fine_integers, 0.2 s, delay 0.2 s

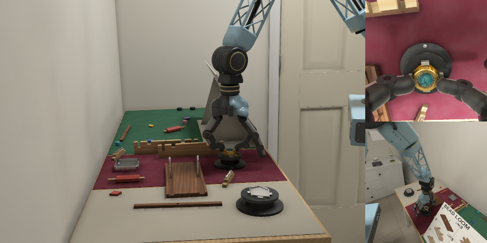R 520 218 51, 0 0 -100, -96 -28 0, 29, tips 0 -28 158, 30 96 176, 0 25 160, -30 96 176. Base. Camera 225 1454 468, 33 -91 -25, -94 -33 -4
52020,21776,5065,-25072,18853,-25,2939,0,-2786,15839,3034,9575,17578,0,2483,16013,-3035,9580,17576,0,0,0

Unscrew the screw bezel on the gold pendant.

52122,21728,5046,-25030,18909,-25,3290,0,-3010,15824,3034,9710,17454,0,2696,16018,-3034,9715,17452,-23,0,-1
